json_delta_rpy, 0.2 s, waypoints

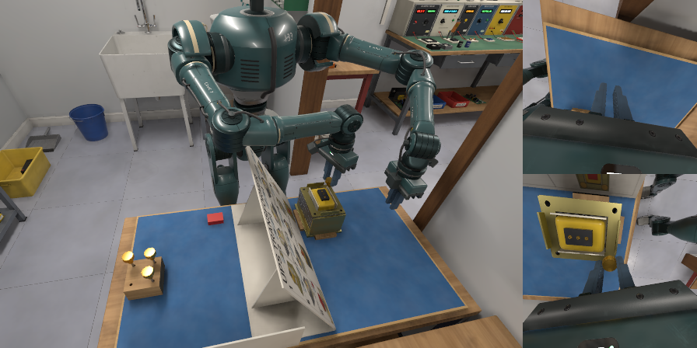R 406 91 133, 0 0 -100, -100 -8 0, 24. L 541 226 104, 0 0 -100, 97 -23 0, 13. Base. Camera 869 -382 693, -67 34 -66, 42 91 4

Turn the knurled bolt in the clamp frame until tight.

{"right": {"rotation": {"roll": 0.0, "pitch": 0.0, "yaw": 0.5}, "grip": 0.31}, "left": {"position": {"x": 0.0, "y": 0.0, "z": 0.1}}}
